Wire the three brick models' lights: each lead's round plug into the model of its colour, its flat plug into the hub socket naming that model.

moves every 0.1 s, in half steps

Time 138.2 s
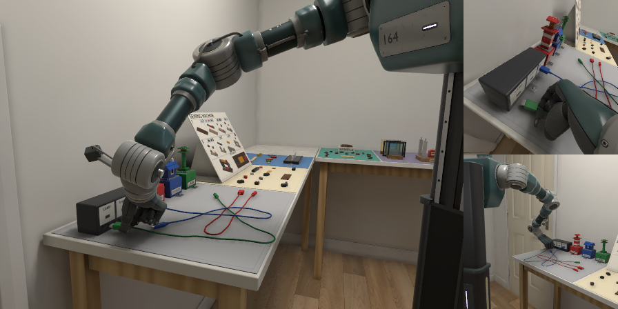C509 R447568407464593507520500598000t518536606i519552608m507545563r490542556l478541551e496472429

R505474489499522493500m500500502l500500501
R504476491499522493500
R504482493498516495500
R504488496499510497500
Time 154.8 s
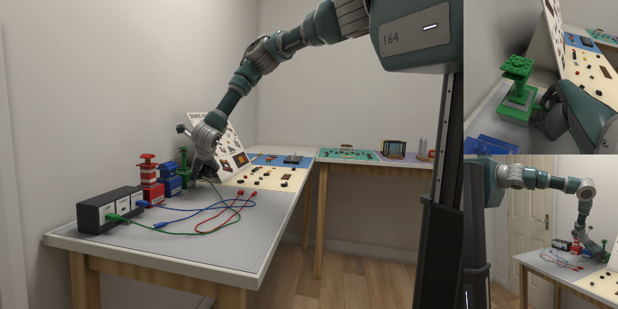C509 R473563508461590517540500592002t516535606i518557608m506545563r490543556l478542551e529456493

Rt500498500i500502500
Rt500497500i500502500
Rt500492501i499509500m500499504r500498503l501499503
R504498497t501494500i499510499m500499506r500497504
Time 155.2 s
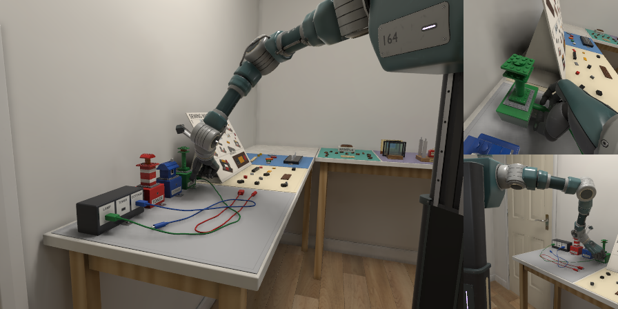C509 R473563507461591517540500592010t515529606i518563608m506544565r490542557l478541552e529456493

Rt501497500i499506499m500500506r500498506l501498506
Rt502500500m500500506l500499504
R504498500i500499500m500500505r500500502l500500503
Rm500499504r500500502l500500502
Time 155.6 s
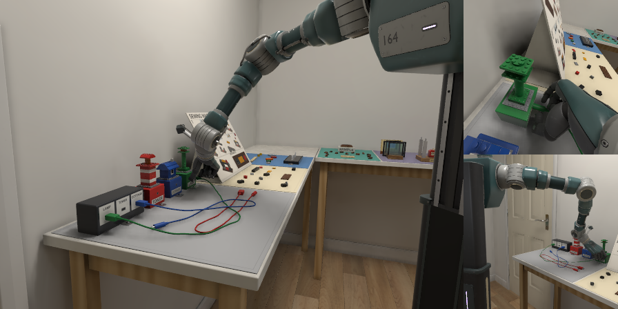C509 R473563508461591517540500592013t517527606i517567607m506544572r490540562l478540557e530456493

R505498498m500500503r500500502
Rr500500502
Rr500500502l501500501
Rr500500502
R503492499
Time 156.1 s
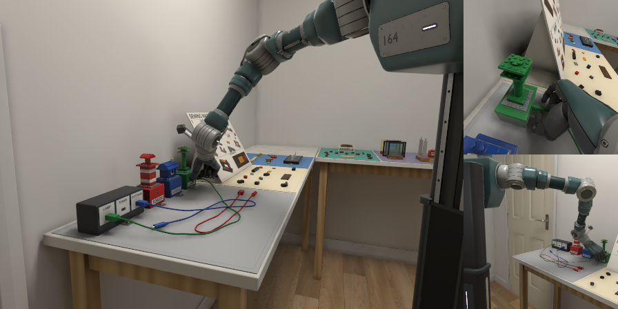C509 R473563507461591517540500592013t517528607i517567607m506544574r490540565l479540559e530456493

R505484498l500499501
R512472493500502500500
R520460487500508500500
R532460480500522500500
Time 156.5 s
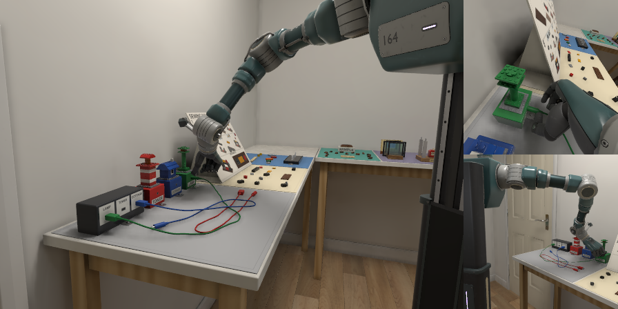C509 R475557506461591518542500591013t517528607i517567607m506544574r490540566l479539560e533453495

R545470469500540500500
R555484460500554500500
R560494456500562500500
R563502453500564500500
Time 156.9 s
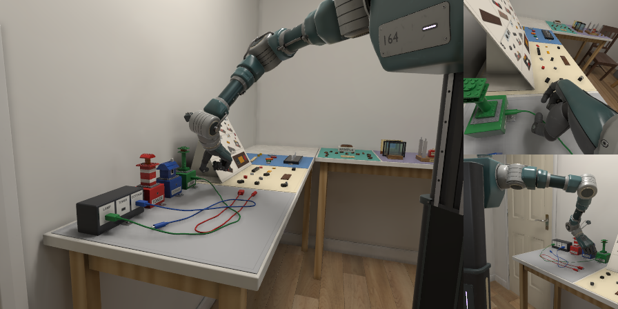C509 R488553499472590532576501565013t517528607i517567607m506544574r490540566l479539560e532453495

R565506454500566500500
R565510454500566500500e480510486
R564514456500568500500
R564516456500568500500
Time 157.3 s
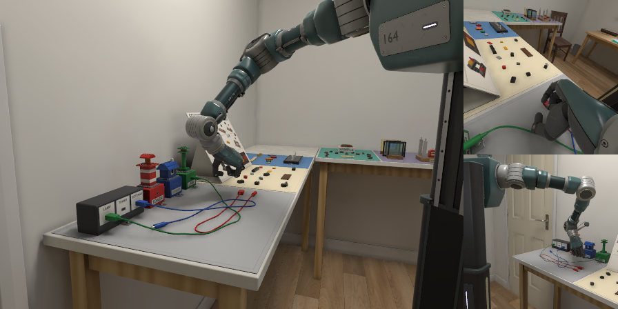C509 R502556490490590542598501522013t517528607i517567607m506544574r490540566l479539560e529455492

R564520456500566500500
R563524458498564499500
R562526461498562499500
R550524467499554502500
